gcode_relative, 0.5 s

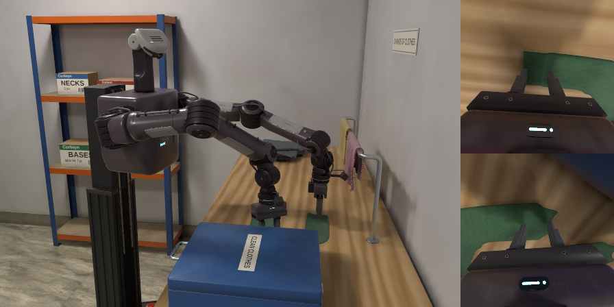R 531 -47 35, 9 -10 -99, -75 -66 0, 40. L 654 239 34, 0 0 -100, 14 -99 0, 39. Base. Camera 824 -1312 674, -31 91 -26, 95 32 0

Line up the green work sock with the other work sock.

T1 G91 G1 X-0.4 Y-0.6 Z-7.8
T2 G91 G1 X0.3 Y-0.3 Z-7.9
